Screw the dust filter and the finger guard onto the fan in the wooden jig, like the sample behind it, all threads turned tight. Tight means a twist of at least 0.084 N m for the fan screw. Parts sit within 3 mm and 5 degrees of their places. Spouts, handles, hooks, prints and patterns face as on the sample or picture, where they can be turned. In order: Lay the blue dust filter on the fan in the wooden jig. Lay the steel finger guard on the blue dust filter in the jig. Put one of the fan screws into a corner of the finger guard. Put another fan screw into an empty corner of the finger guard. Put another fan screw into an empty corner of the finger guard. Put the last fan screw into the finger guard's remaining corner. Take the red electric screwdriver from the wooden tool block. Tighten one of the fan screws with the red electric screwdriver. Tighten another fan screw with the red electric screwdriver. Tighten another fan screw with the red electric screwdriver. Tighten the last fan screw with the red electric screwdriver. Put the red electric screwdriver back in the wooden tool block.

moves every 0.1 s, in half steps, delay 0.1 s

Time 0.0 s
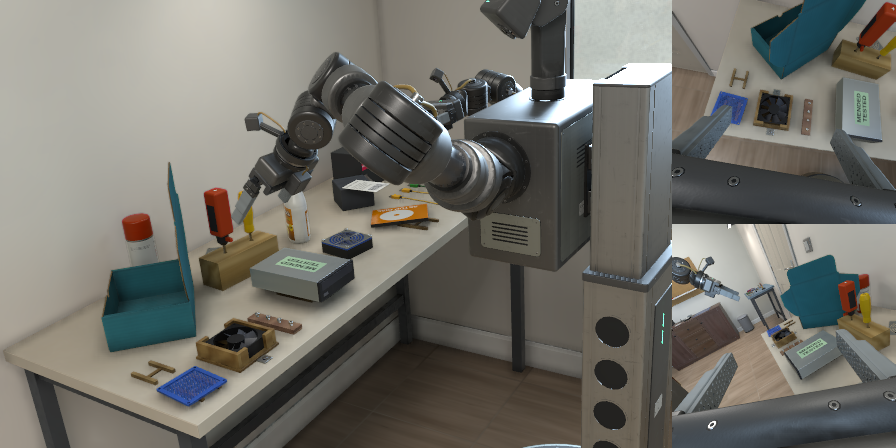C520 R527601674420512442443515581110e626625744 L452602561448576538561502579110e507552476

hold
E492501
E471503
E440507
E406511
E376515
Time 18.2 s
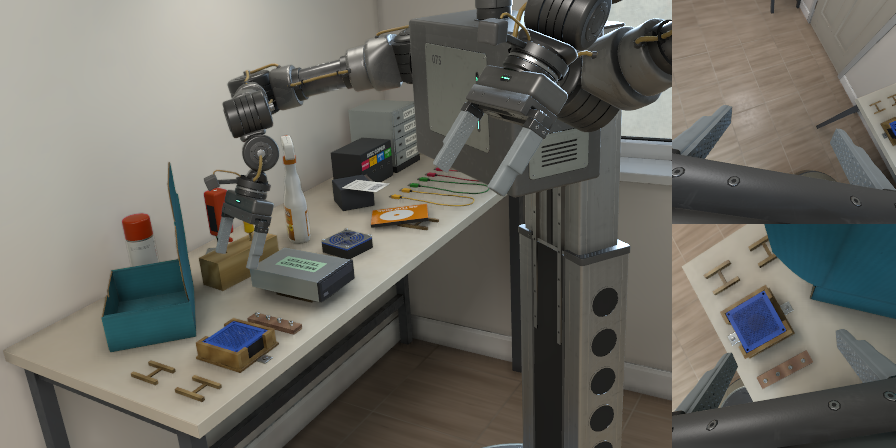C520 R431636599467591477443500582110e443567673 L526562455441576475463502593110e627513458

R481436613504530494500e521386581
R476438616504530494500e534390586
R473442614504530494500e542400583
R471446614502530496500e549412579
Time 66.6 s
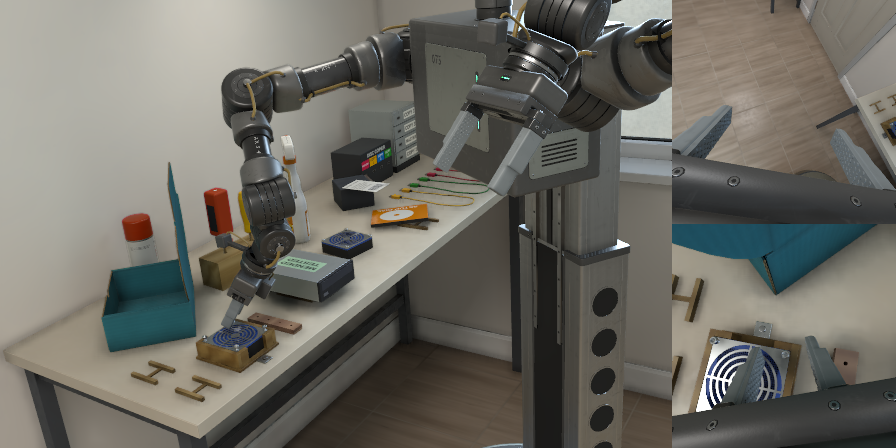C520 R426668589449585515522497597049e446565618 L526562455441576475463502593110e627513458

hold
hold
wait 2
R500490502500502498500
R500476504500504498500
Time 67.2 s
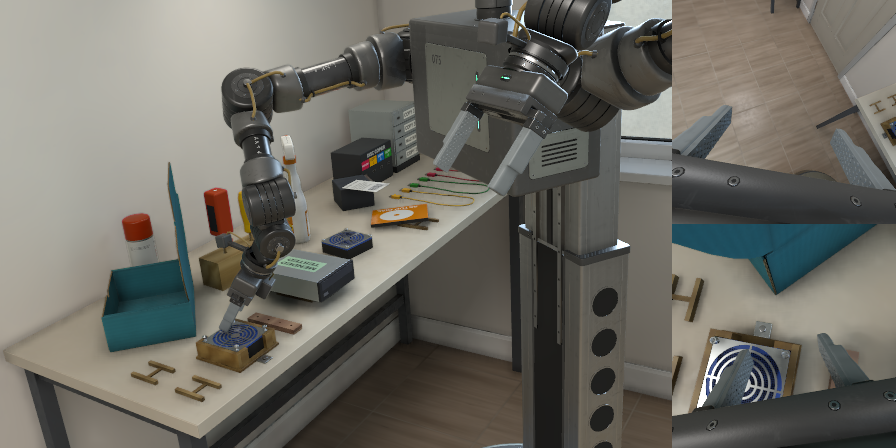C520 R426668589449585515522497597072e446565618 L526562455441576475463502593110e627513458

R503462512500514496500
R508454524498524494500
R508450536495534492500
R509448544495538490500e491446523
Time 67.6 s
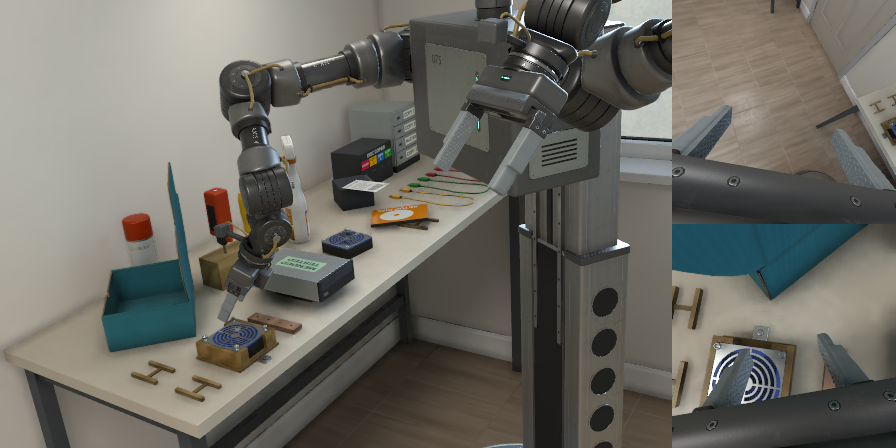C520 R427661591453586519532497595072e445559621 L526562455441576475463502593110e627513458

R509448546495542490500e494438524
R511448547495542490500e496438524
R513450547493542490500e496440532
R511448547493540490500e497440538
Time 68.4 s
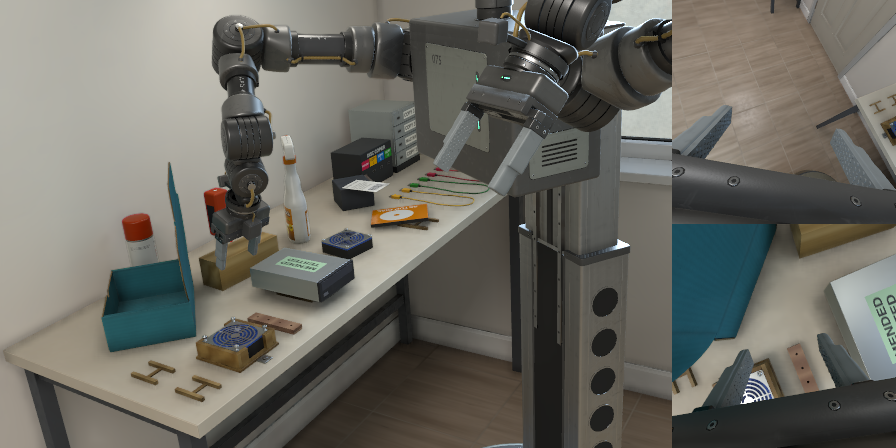C520 R431642609477593530576498565072e443538636 L526562455441576475463502593110e627513458

R507452548490542495500e506448558
R507452550490542495500
R503454550490542495500
R499456550490540495500
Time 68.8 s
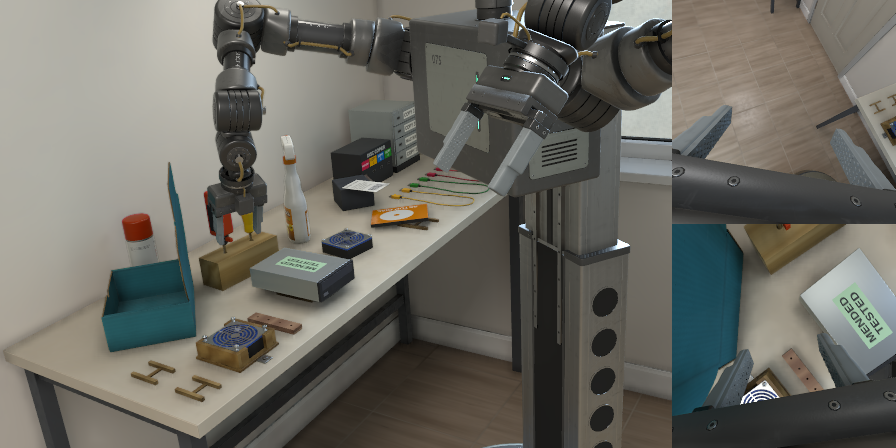C520 R432633618488595528591499543072e444530649 L526562455441576475463502593110e627513458

R495458550490540497500
R491458551490540497500
R489460551490540499500
R487462551490540499500
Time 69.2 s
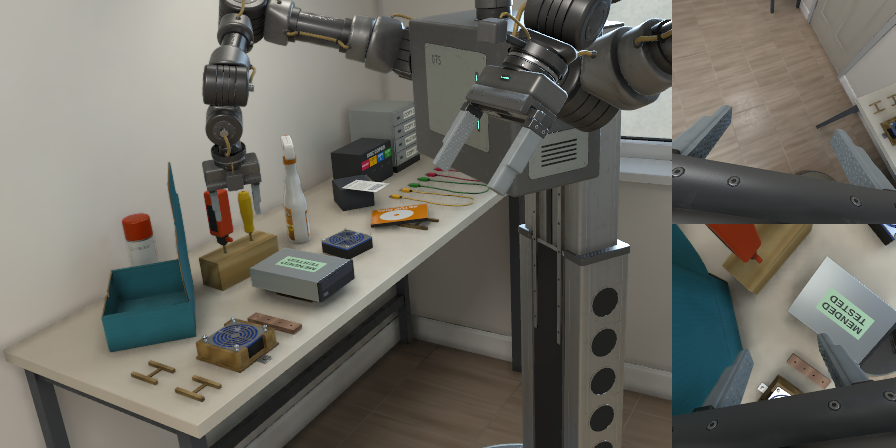C520 R431625628498597523598498517072e446526664 L526562455441576475463502593110e627513458

R483464553490540501500
R479466553490542501500
R473470552490540501500
R469472552490540501500e522494561
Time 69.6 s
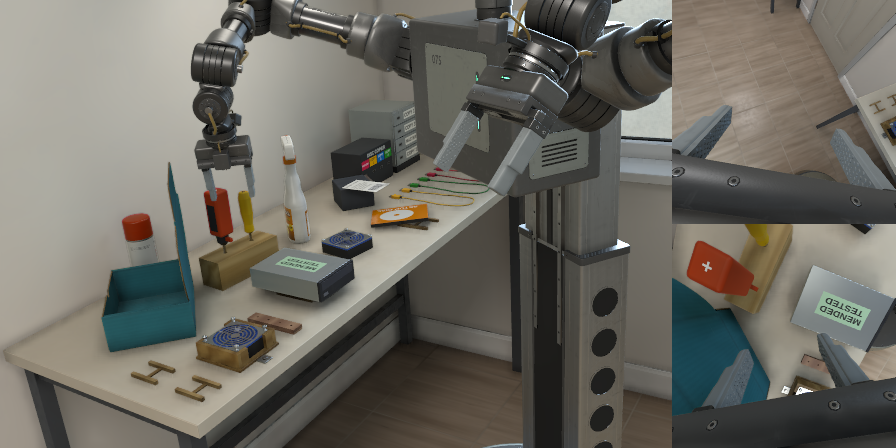C520 R428618637503599516600499491072e450525678 L526562455441576475463502593110e627513458

R469476554490540503500e524496559
R468480554490542505500e524500557
R468486554490542505500
R468490556490540505500
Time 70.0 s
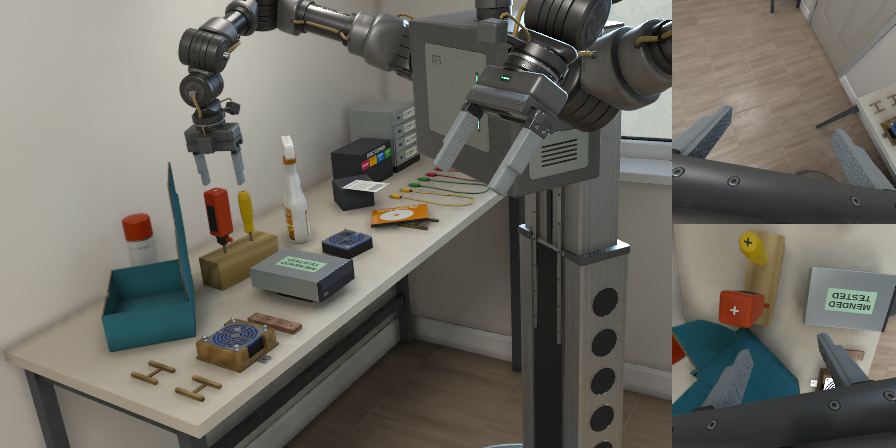C520 R422613648504600508593499464072e454525689 L526562455441576475463502593110e627513458

R470502556492538507500
R473514552492538507500
R479522541494532506500
R486524529494524504500
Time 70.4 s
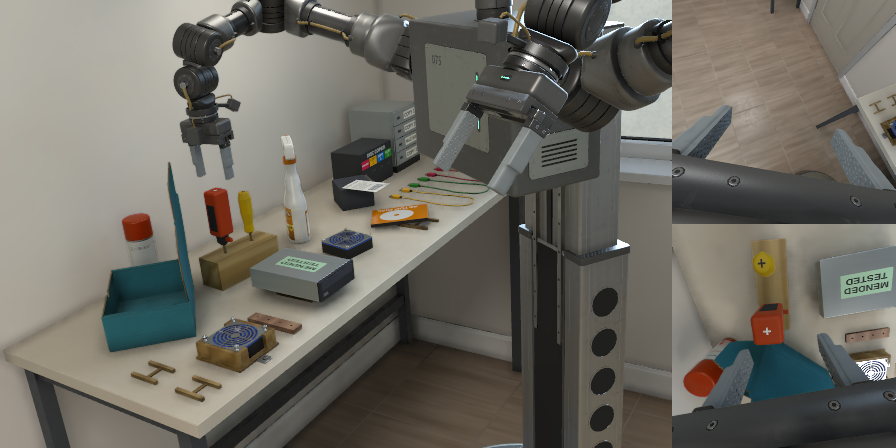C520 R416614658502600502581499442072e457529698 L526562455441576475463502593110e627513458

R493518516498516504500
hold
R500502500500502500500
hold
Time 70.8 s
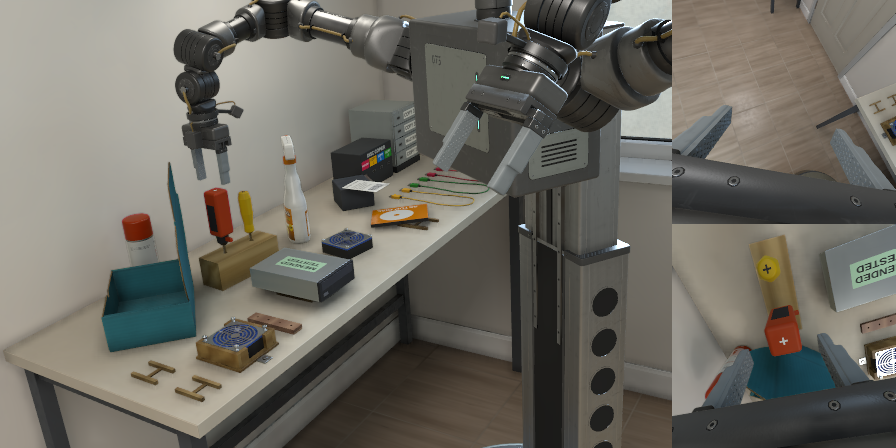C520 R415617661500600500575500434072e458531700 L526562455441576475463502593110e627513458

hold
R500516500500500500492
R500536500
R500560500e490526497
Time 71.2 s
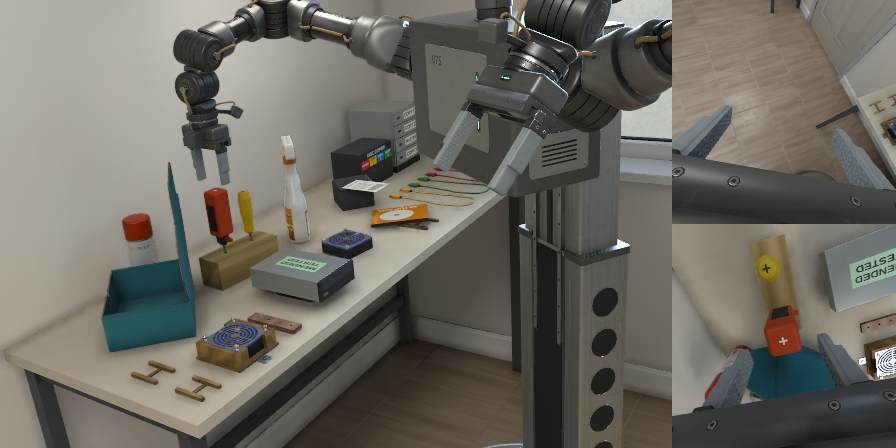C520 R415619661500600500575500434067e457533700 L526562455441576475463502593110e627513458

R498576502e488532495
R498584502e488542499
R498582502e488554501
R500564500e492546503
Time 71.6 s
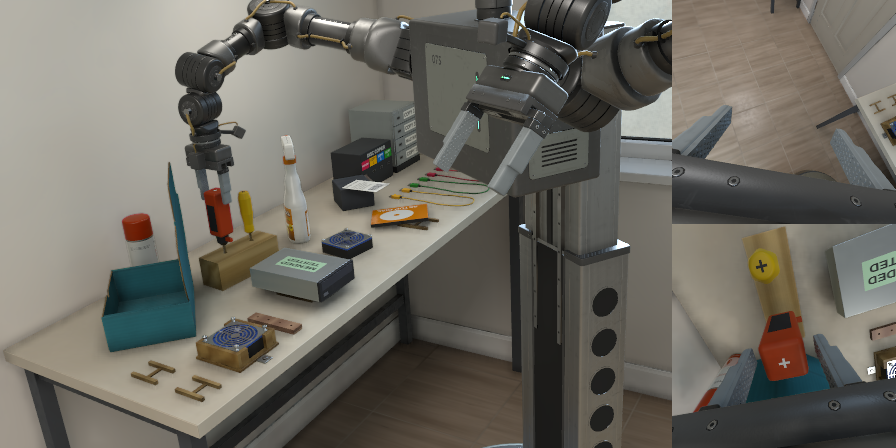C520 R415633661501600500575500434064e455540699 L526562455441576475463502593110e627513458

R500546500
R500524500
hold
R500500500500500502500
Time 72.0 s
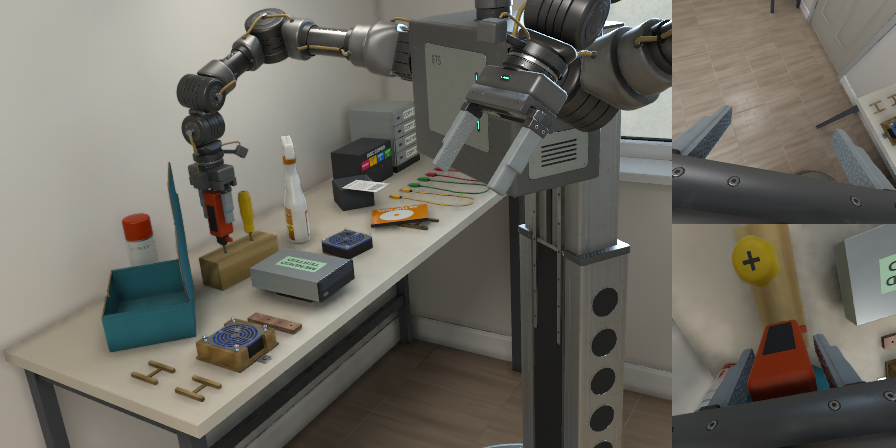C520 R414641661501600500575500434064e454545699 L526562455441576475463502593110e627513458

hold
hold
hold
R500500500500500500460
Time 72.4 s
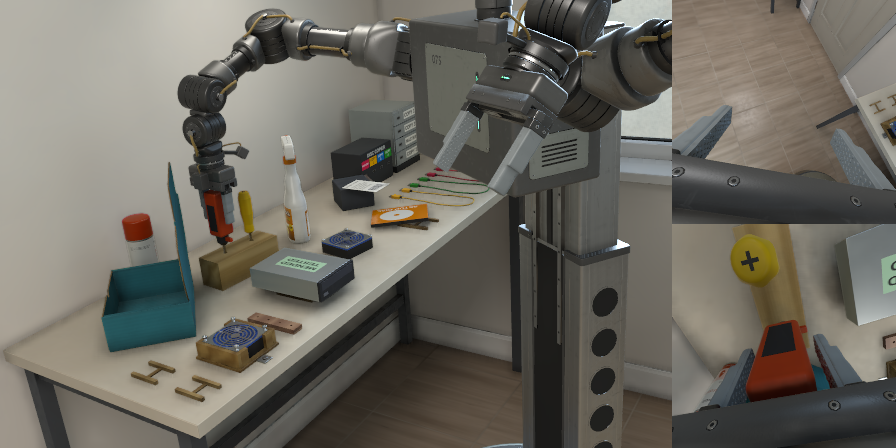C520 R414641661500600500575500434064e454545699 L526562455441576475463502593110e627513458

R500500500500500500460
R500500500500500500460
R502500500500500500460
R502500500500500500460
R502500500500500500490
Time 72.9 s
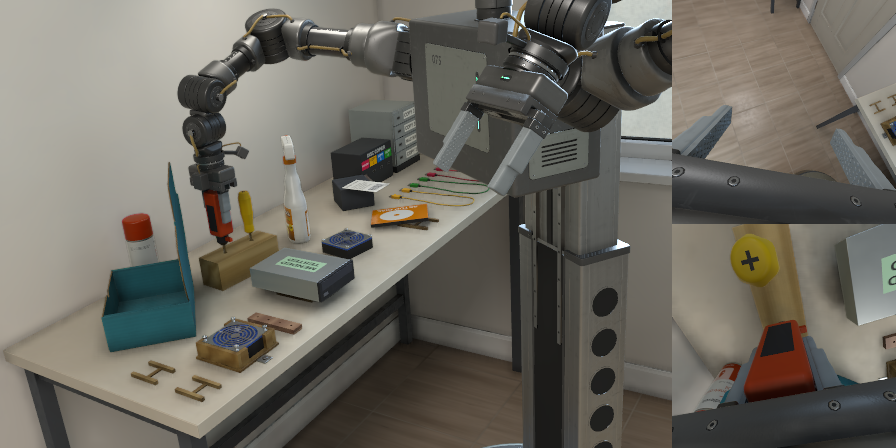C520 R414641661500600500575500434042e454545699 L526562455441576475463502593110e627513458

R500490500500500500490
R500472500500500498490
R500444500
R500418500
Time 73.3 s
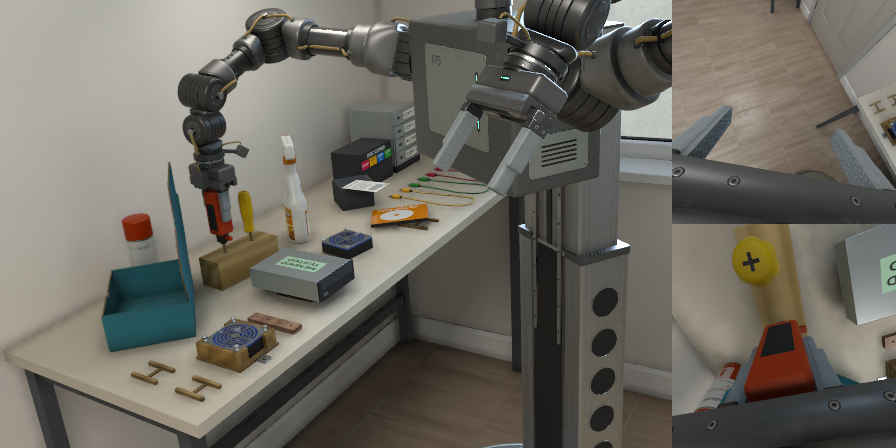C520 R414638661500600500575500434042e455543699 L526562455441576475463502593110e627513458

R502404496500498500500
R503408492500494502500
R512428473500488500500e505458492
R523452448500480500500e497464478
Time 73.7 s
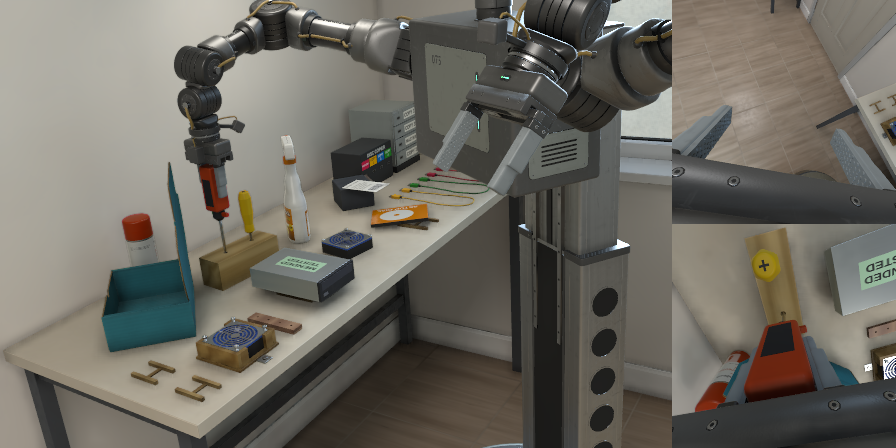C520 R415622660500600500577500436042e457535700 L526562455441576475463502593110e627513458

R531472420500474500500e486472463
R538488401500470500500e477482449
R543502393500468500500e472488440
R545512391500468500500e469494432
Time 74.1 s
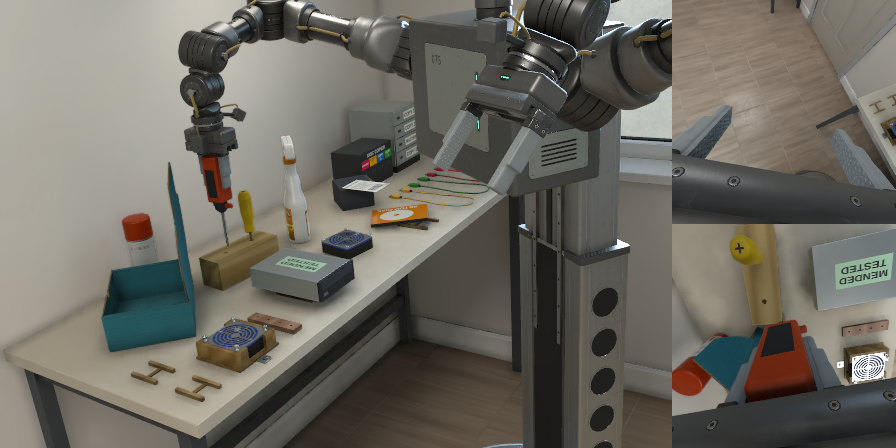C520 R421617645500600500587500450042e453531691 L526562455441576474463502593110e627513458

R545514391498468500500e469498426
R541516391498468498500e469500418
R537516391500466498500e470500410
R531518388500466500500e471504402
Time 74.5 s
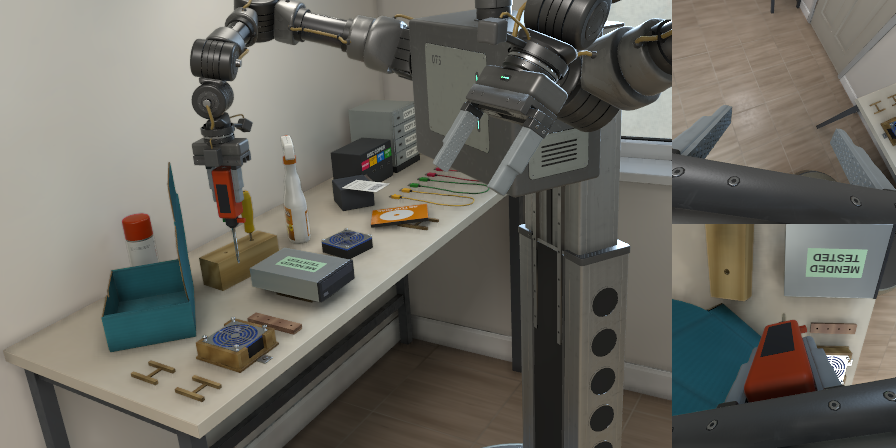C520 R429620624500600500595500470042e447530676 L526562455441576474463502593110e627512458

R517516389498468500500e477504397
R501516392498470500500e483504395
R483516399500470500500
R472520406500470500500
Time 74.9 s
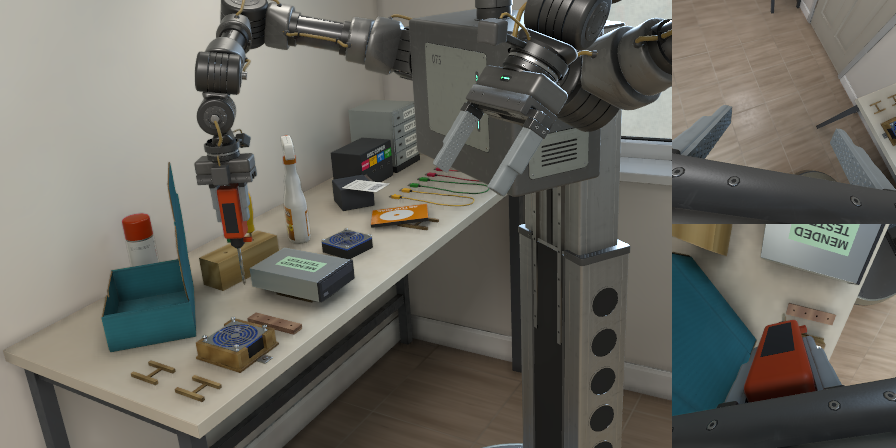C520 R431624603500600500600500491042e444531656 L526562455441576475463502593110e627513458

R471520422498474500500
R480522441498482500500
R492516466500488502500
R499508484
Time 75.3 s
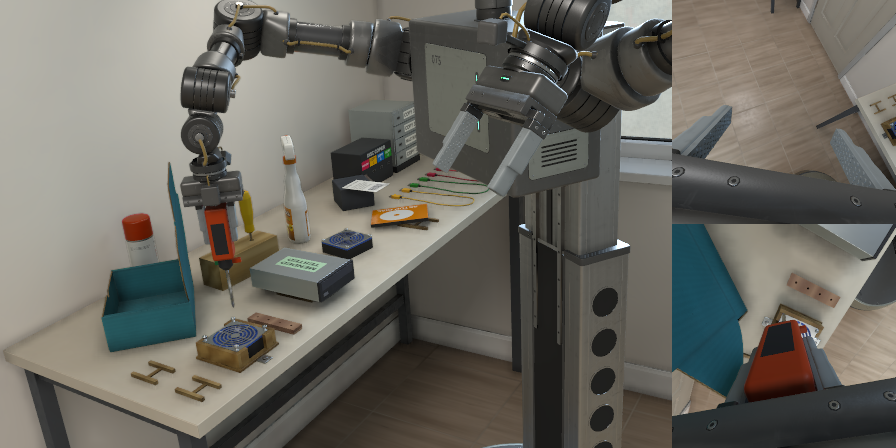C520 R427628589501600500600499506042e443535643 L526563455441576475463502593110e627513458

hold
hold
hold
R502504502
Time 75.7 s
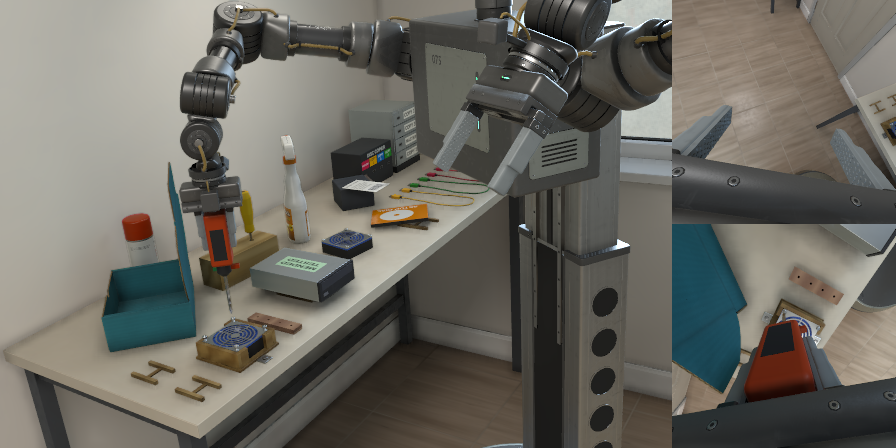C520 R427629588500600500600500508042e443535642 L526562455441576475463502593110e627513458

R502510502
R504512502
R502510502
R500510500498500500500
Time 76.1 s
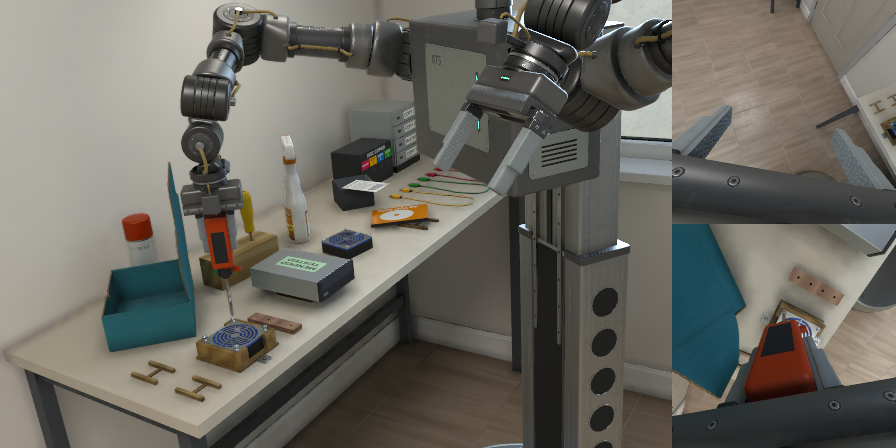C520 R427631588500600500600500508042e442536642 L526562455441576475463502593110e627513458

R500512500
R500512500
R500514500500500500500
R500516500
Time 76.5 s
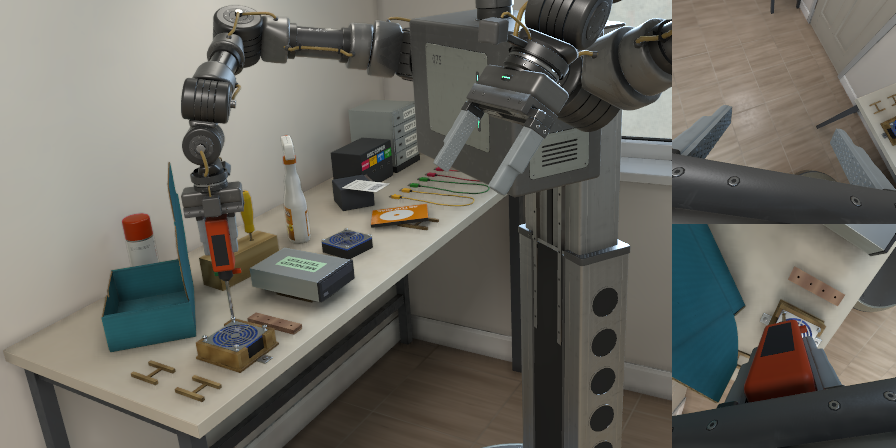C520 R427632588500600499600501508042e442537642 L526562455441576475463502593110e627513458

hold
R500518502
hold
R500518502
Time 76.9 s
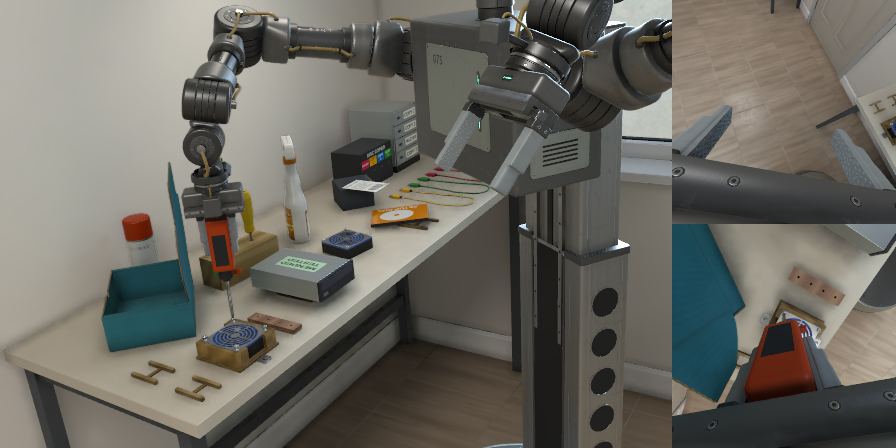C520 R427632588499600500600501508042e442537642 L526562455441576475463502593110e627513458

hold
R498518500
hold
hold
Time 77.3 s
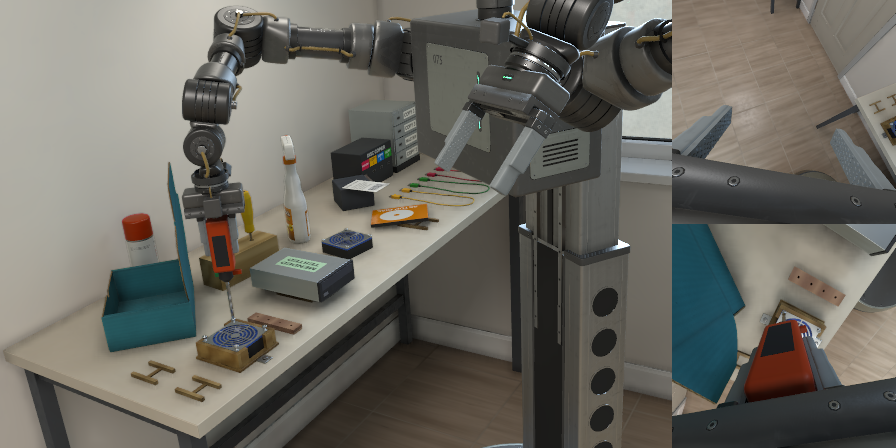C520 R427632588500600500600500508042e442537642 L526562455441576475463502593110e627513458

R500518502
hold
hold
hold
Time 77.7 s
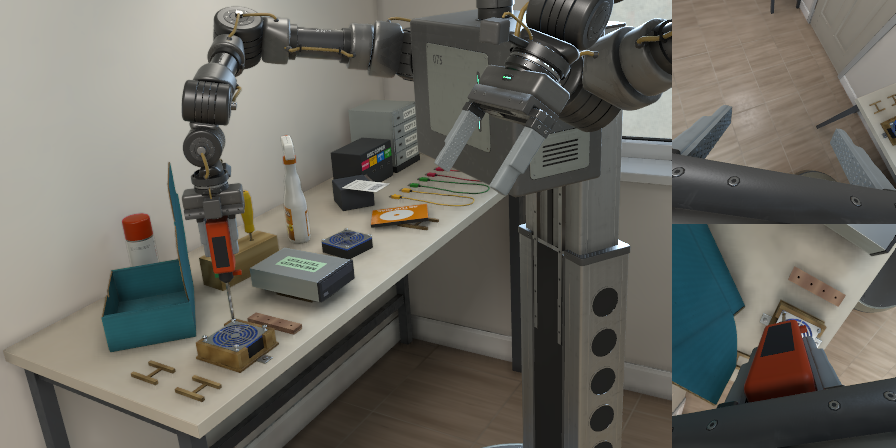C520 R427632588499600500600501508042e442538642 L527562455441576475463502593110e627513458

hold
hold
hold
hold
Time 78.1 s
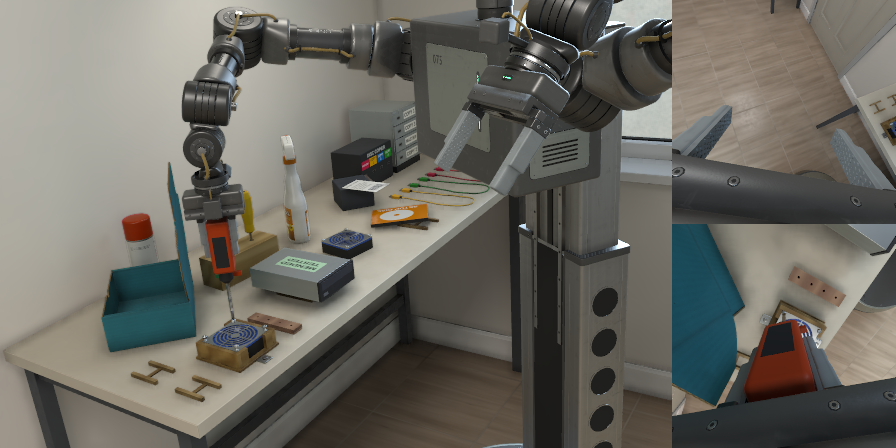C520 R427633588500600500600500508042e442538642 L526562455441576475463502593110e627513458

hold
hold
hold
hold
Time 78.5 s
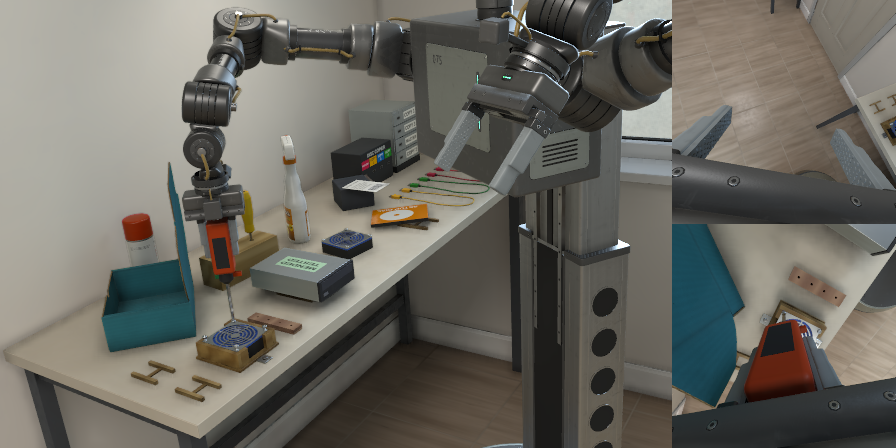C520 R427633588500600500600500508042e442538642 L526562455441576475463502593110e627513458

hold
hold
hold
hold
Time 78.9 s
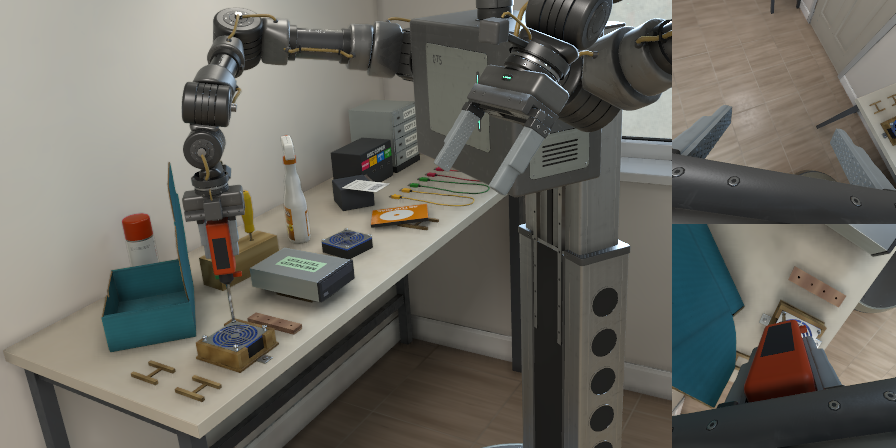C520 R427633588500600500600500509042e442538642 L526562455441576475463502593110e627513458

hold
hold
hold
hold
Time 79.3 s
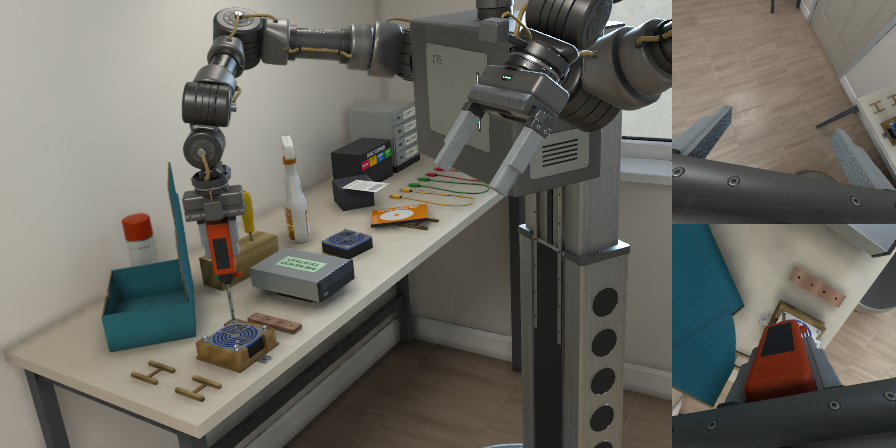C520 R427633588500600500600500509042e442538642 L526562455441576475463502593110e627513458

R498504502
R498500502
R498498502500500498500
R498498500500494500500
R500498500500486500500
R502494500500482500500
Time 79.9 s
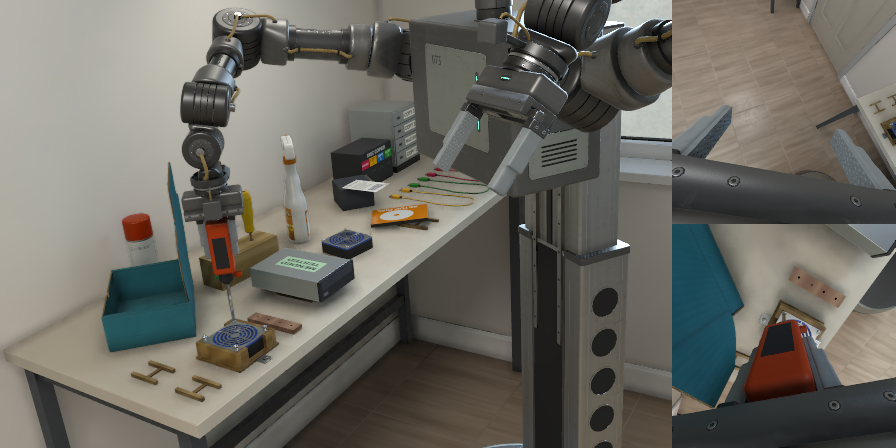C520 R427633588501600499599500512042e442538642 L526562455441576475463502593110e627513458

R502482498500486500500
R501470490
R508466463500502500500e510474465
R512472435500506500500
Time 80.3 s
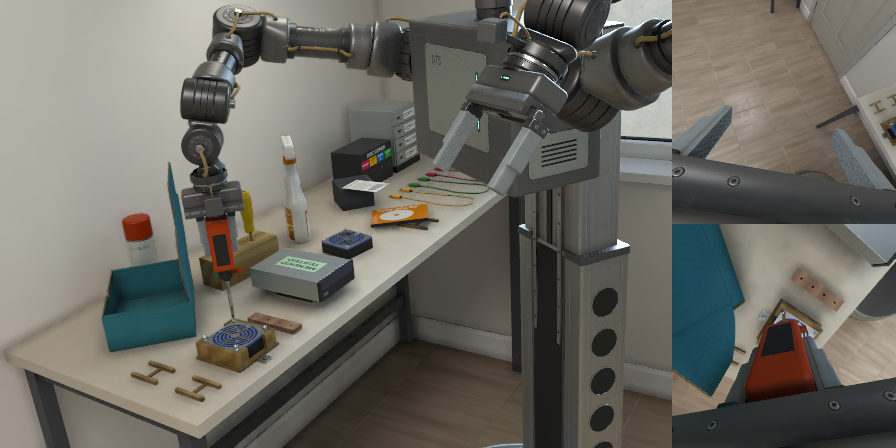C520 R427630587501600499598500519042e443535641 L526562455441576475463502593110e627513458

R516482411500510502500
R518492403500512500500
R518500405500512500500
R515504419500510500500
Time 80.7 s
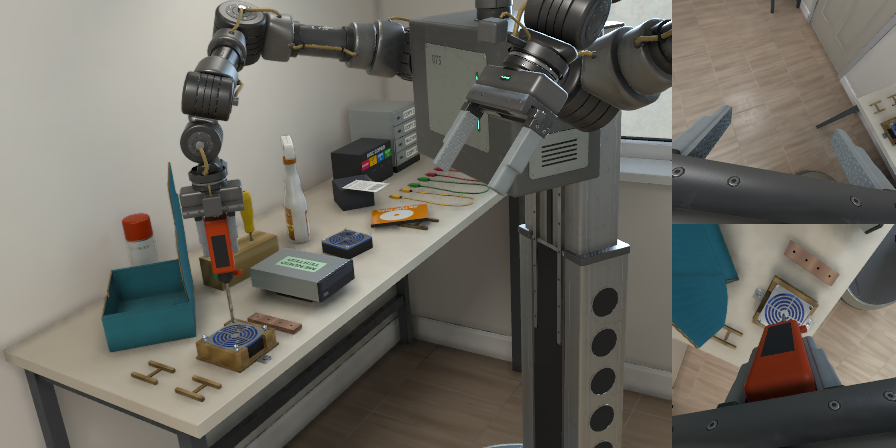C520 R430627571501600499599500512042e446535624 L526562455441576475463502593110e627513458

R512508441500508502500
R507510459
R505508480498502500500
hold
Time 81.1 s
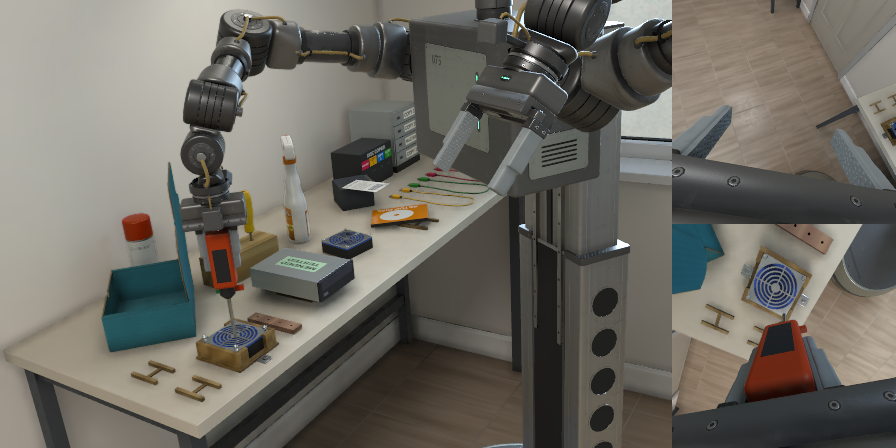C520 R432629560500600500600500508042e449538615 L526562455441576475463502593110e627513458

hold
hold
hold
hold
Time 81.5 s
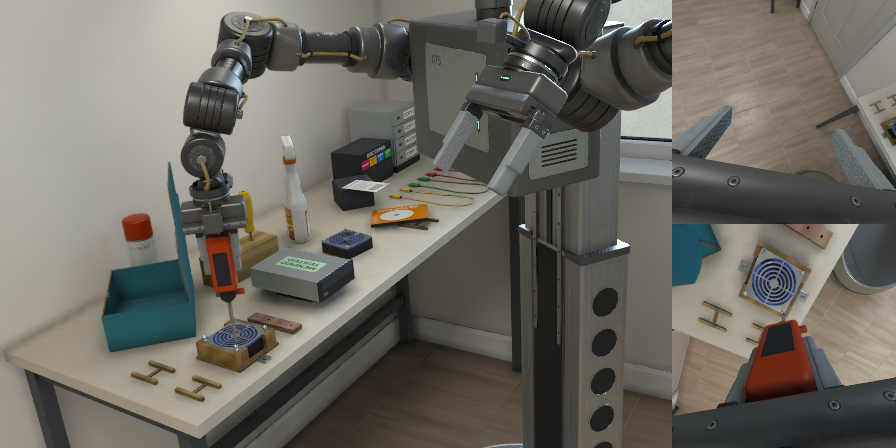C520 R432629560500600499600500508042e448538616 L526562455441576475463502593110e627513458

R500498500
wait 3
R500502502
R498508500502502500500
R498512500
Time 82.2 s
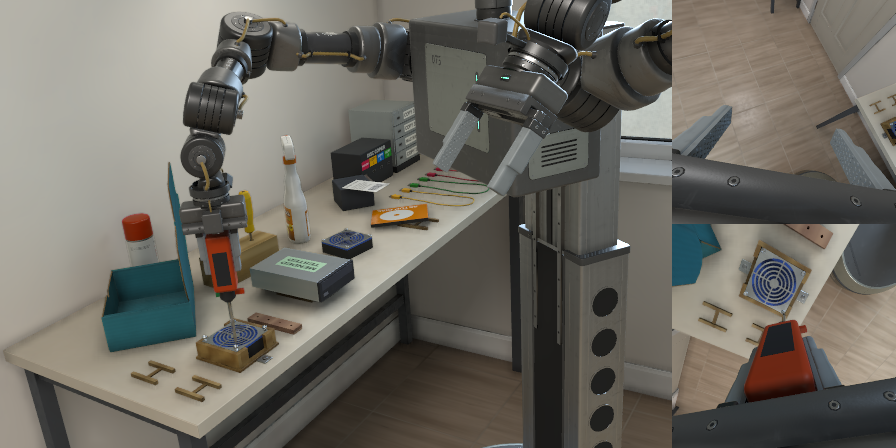C520 R432629560500600499600500508042e448539615 L526562455441576475463502593110e627513458

R498510500
R500510502
R500510502
R502512502
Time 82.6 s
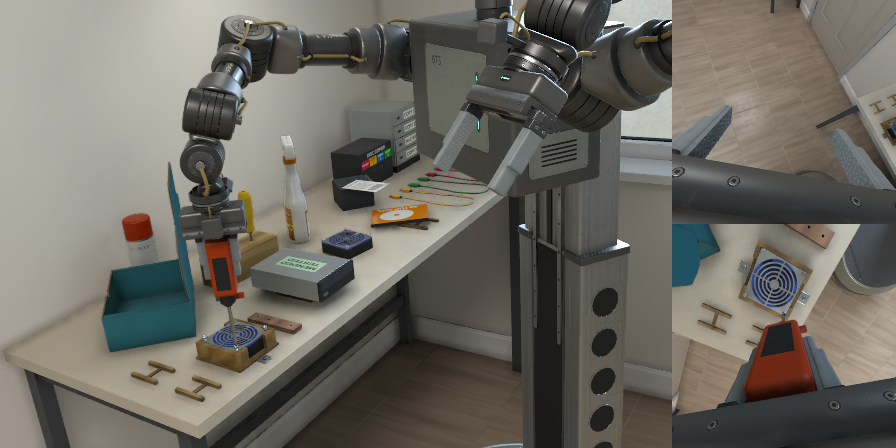C520 R432632559500600500600500507042e448540615 L526562455441576475463502593110e627513458

R500516502
hold
hold
R500518502
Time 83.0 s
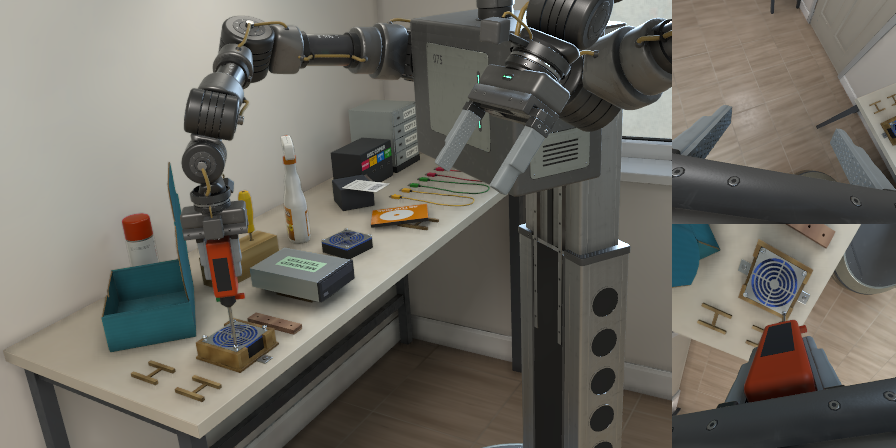C520 R432632559500600500600500507042e448540615 L527562455441576475463502593110e627513458

R500518502
R500518502
hold
R500518502
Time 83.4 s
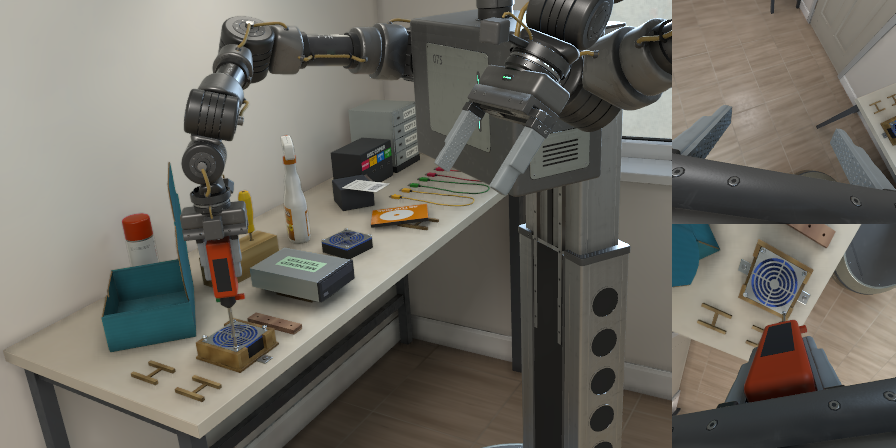C520 R432632559500600500600500507042e448541615 L527562455441576475463502593110e627513458

hold
R500518502
hold
hold
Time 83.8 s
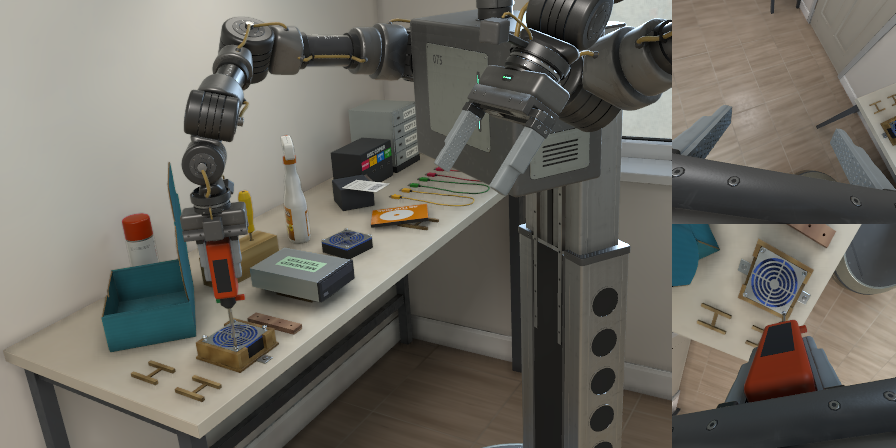C520 R432632559500600500600500507042e448541614 L526562455441576475463502593110e627513458

hold
hold
hold
R500514502
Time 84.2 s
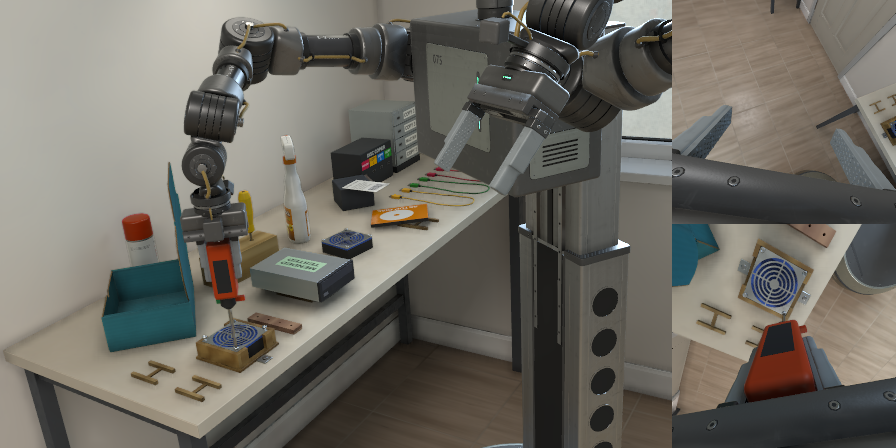C520 R432633559500600500600500507042e448541614 L526562455441576475463502593110e627513458

hold
hold
hold
hold
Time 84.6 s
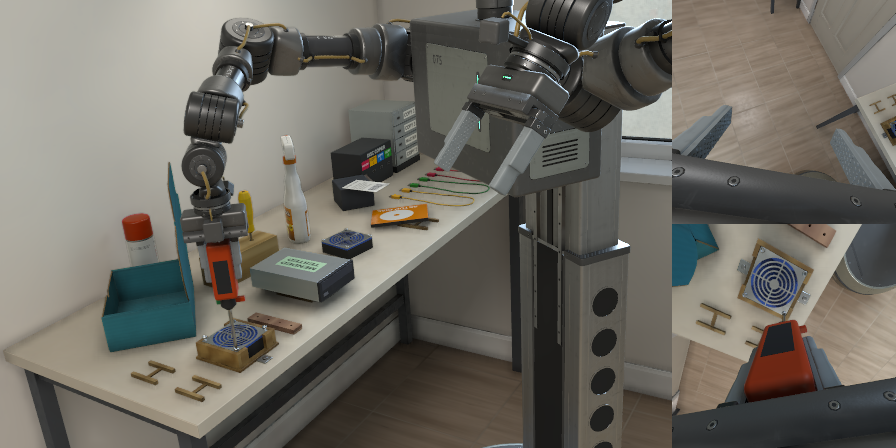C520 R432633559500600500600500507042e448541614 L526562455441576475463502593110e627513458

hold
hold
hold
R500508502500500500500
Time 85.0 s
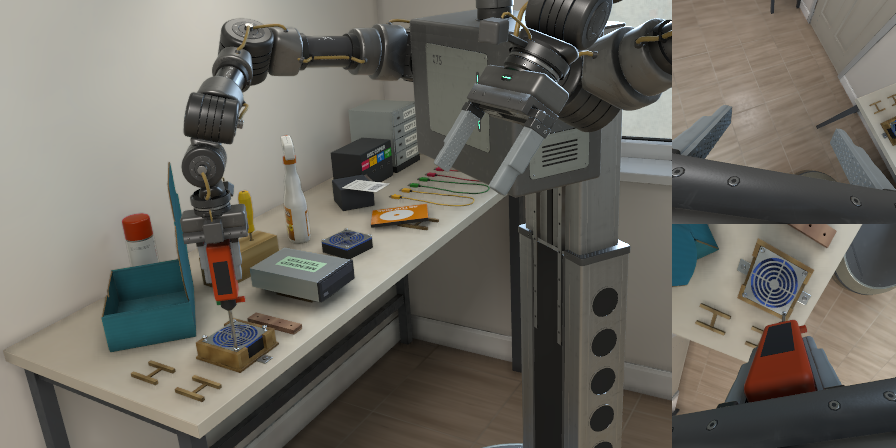C520 R432633559500600500600500507042e448541614 L526562455441576475463502593110e627513458

hold
hold
hold
hold
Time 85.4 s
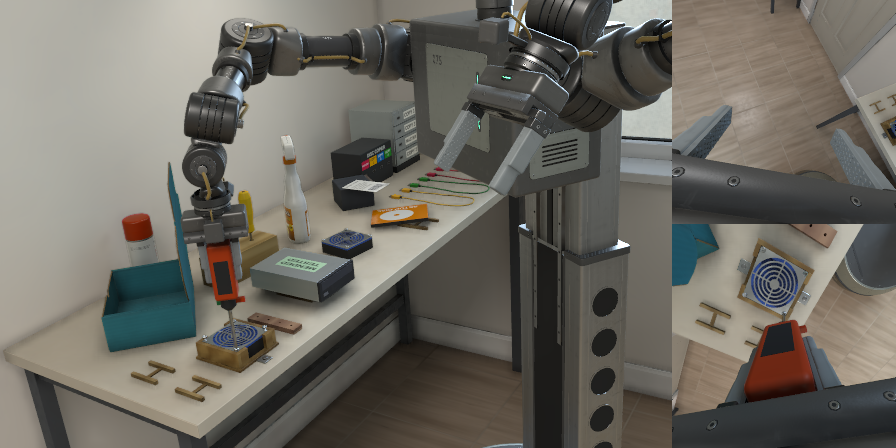C520 R432633559500600499600500508042e448541615 L526562455441576475463502593110e627513458

hold
hold
hold
hold
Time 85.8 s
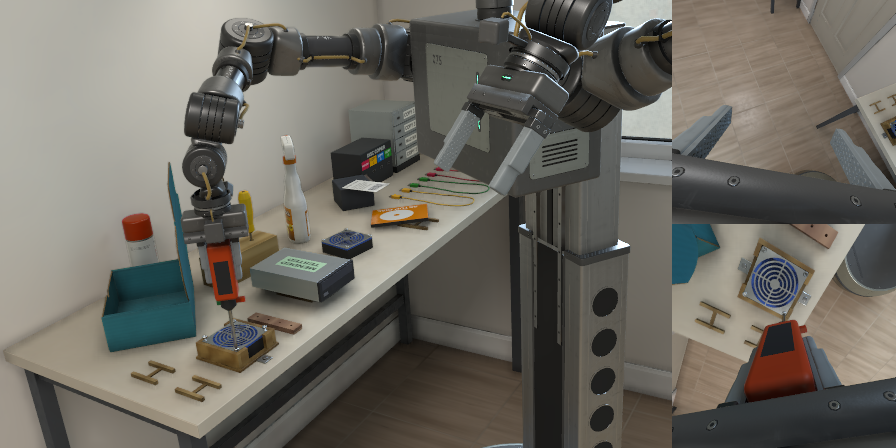C520 R432633559500600500600500509042e448541615 L526562455441576475463502593110e627513458

R500504502
R500498502
R500498502500500500500
R500498502500494500500
R500498500500486500500e504490494
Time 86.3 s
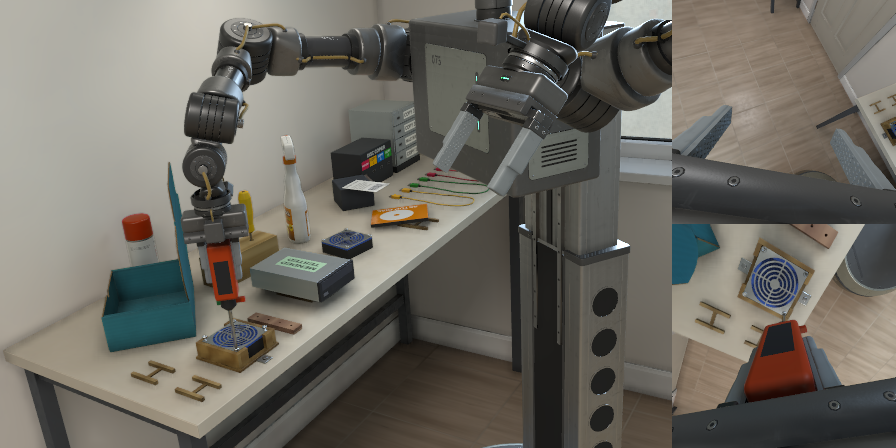C520 R432633560500600499599500510042e448541615 L526562455441576475463502593110e627513458

R500494500502480500500
R498482502
R490468507
R469464520500504500500
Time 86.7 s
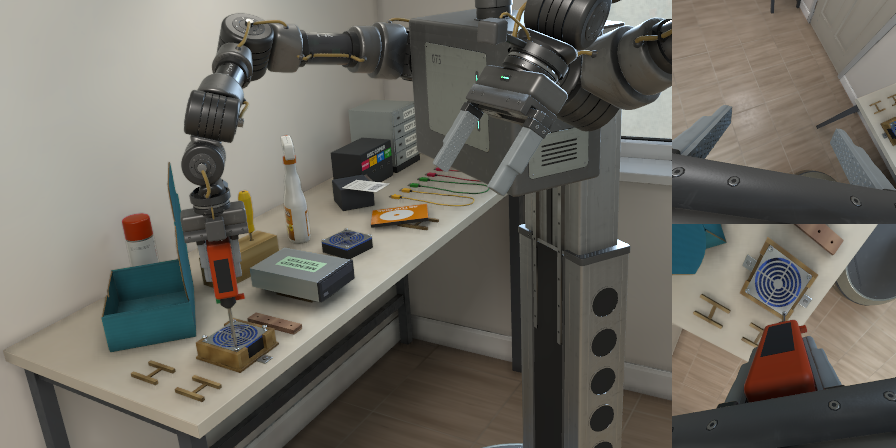C520 R431631560500600500598500519042e449538615 L526562455441576475463502593110e627512458

R448472535502510500500
R431484549502514502500
R431496549502516502500
R446506538502512502500
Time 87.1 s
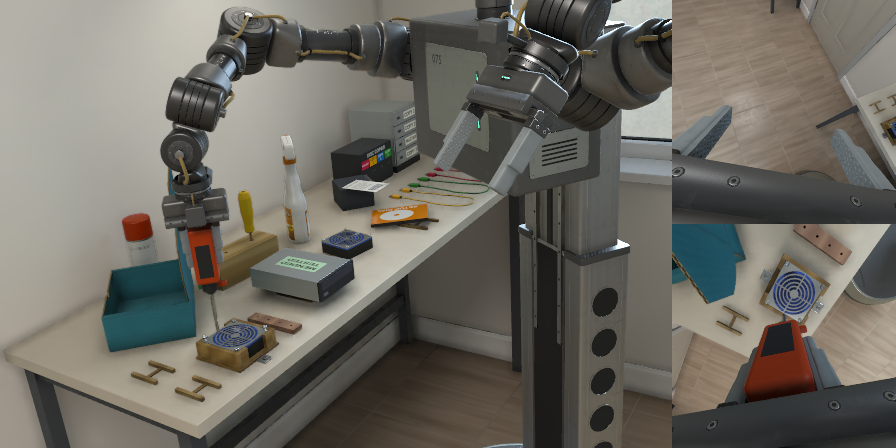C520 R420627568500600501599500511042e448537618 L526562455441576475463502593110e627513458

R466512524502508502500
R485508511
hold
R500498500
